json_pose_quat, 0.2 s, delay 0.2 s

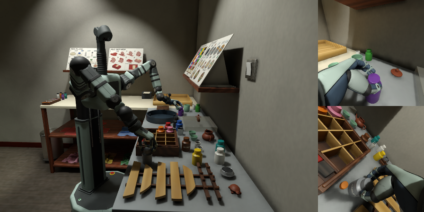R 573 -300 870, 0 0 -100, 92 40 0, 35, tips 13 16 104, 20 64 106, 5 63 106, -8 34 55. L 459 498 872, 79 -12 -60, -18 -98 -5, 30, tips 13 -18 104, 20 -60 105, 5 -61 105, -8 -36 47. Base. Camera 968 -995 1282, -42 87 -25, 90 44 1
{"right": {"position": [0.573, -0.300, 0.870], "rotation": [0.000, -0.549, -0.836, 0.000], "gripper": 0.035, "thumb": [0.013, 0.016, 0.104], "index": [0.020, 0.064, 0.106], "middle": [0.005, 0.063, 0.106], "ring": [-0.008, 0.034, 0.055]}, "left": {"position": [0.459, 0.498, 0.872], "rotation": [0.019, 0.890, -0.094, 0.445], "gripper": 0.030, "thumb": [0.013, -0.018, 0.104], "index": [0.020, -0.060, 0.105], "middle": [0.005, -0.061, 0.105], "ring": [-0.008, -0.036, 0.047]}, "base": [0.000, 0.000, 0.000]}

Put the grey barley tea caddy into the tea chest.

{"right": {"position": [0.572, -0.301, 0.870], "rotation": [0.000, -0.549, -0.836, -0.001], "gripper": 0.012, "thumb": [0.013, 0.021, 0.104], "index": [0.020, 0.054, 0.106], "middle": [0.005, 0.054, 0.106]}, "left": {"position": [0.459, 0.498, 0.898], "rotation": [0.020, 0.931, -0.115, 0.347], "gripper": 0.046, "thumb": [0.013, -0.009, 0.104], "index": [0.020, -0.069, 0.105], "middle": [0.005, -0.070, 0.105], "ring": [-0.008, -0.035, 0.051]}}
